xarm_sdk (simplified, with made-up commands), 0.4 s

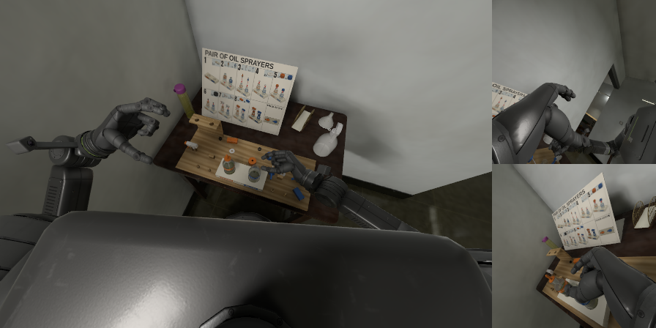R 314 -45 915, 1 96 -28, 100 -3 -8, 13, tips 15 27 125, 15 66 126, 6 43 74, -10 40 66, -22 40 59. L 240 205 1153, -32 -95 -1, -82 28 -50, 87, tips 15 4 124, 23 -97 126, 7 -98 126, -10 -40 66, -21 -39 59. Base. Head 4 64. Camera 54 5 1428, 44 3 -90, 6 -100 0
right.set_servo_cartesian([314.4, -45.0, 914.5, -163.7, -73.1, 72.5])
right.set_gripper_position(117)
right.move_thumb(14.7, 26.6, 124.7)
right.move_index(15.5, 66.4, 125.7)
right.move_middle(6.4, 43.2, 74.3)
right.move_ring(-9.8, 40.1, 65.7)
right.move_little(-21.6, 39.6, 59.1)
left.set_servo_cartesian([240.5, 205.4, 1153.3, -90.8, -60.1, 162.1])
left.set_gripper_position(767)
left.move_thumb(14.8, 4.4, 124.1)
left.move_index(23.3, -96.9, 125.6)
left.move_middle(6.7, -97.5, 125.7)
left.move_ring(-9.6, -40.0, 65.8)
left.move_little(-21.0, -39.1, 59.3)
base.move(0.0, 0.0, 0.0)
head.move(3.7, 63.6)

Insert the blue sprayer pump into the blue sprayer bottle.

right.set_servo_cartesian([322.0, -54.3, 893.7, -189.1, -62.4, 111.1])
right.set_gripper_position(120)
right.move_thumb(14.2, 27.0, 125.0)
right.move_index(15.3, 66.9, 125.6)
right.move_middle(6.3, 43.4, 73.8)
right.move_ring(-9.8, 40.1, 65.8)
right.move_little(-21.3, 39.5, 58.5)
left.set_servo_cartesian([241.1, 205.1, 1153.2, -90.6, -60.1, 162.0])
left.move_thumb(14.9, 4.3, 124.1)
left.move_index(23.1, -97.7, 125.5)
left.move_middle(6.7, -97.7, 125.7)
left.move_ring(-9.6, -39.9, 65.8)
left.move_little(-21.6, -39.2, 58.8)
